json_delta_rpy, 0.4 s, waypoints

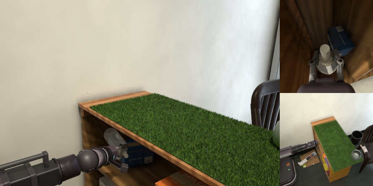R 810 42 131, 95 23 -22, -24 6 -97, 30. Camera 312 -675 614, 60 75 -27, 78 -62 2

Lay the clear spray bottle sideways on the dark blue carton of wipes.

{"arm": {"position": {"x": 48.4, "y": 12.8, "z": 0.0}, "rotation": {"roll": 0.7, "pitch": 1.5, "yaw": -8.2}, "grip": 0.29}}
